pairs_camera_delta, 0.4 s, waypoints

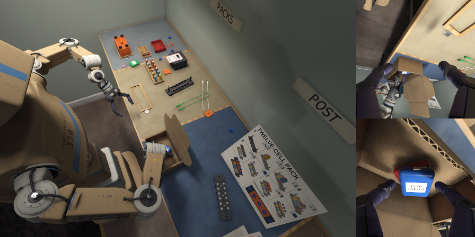R -80 188 1018, 15 18 97, -88 -42 22, 71, tips 0 -45 146, 0 43 147. L -303 -58 1039, 50 67 55, 50 -74 45, 84, tips 0 51 146, 0 -50 147. Base. Camera 1869, 3 -50 -86

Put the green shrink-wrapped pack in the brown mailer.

R: position x=+0 y=-4 z=-7 rotation rx=-0.1 ry=+0.0 rz=+0.0 grip=+12 thumb thumb_x=+0 thumb_y=-6 thumb_z=+0 index index_x=+0 index_y=+6 index_z=+0 | L: position x=-3 y=-20 z=+13 rotation rx=-0.2 ry=-2.4 rz=-2.4 grip=+1 thumb thumb_x=+0 thumb_y=+0 thumb_z=+0 index index_x=+0 index_y=+0 index_z=+0 | base forward=+0 left=+0 turn_left=+0.0
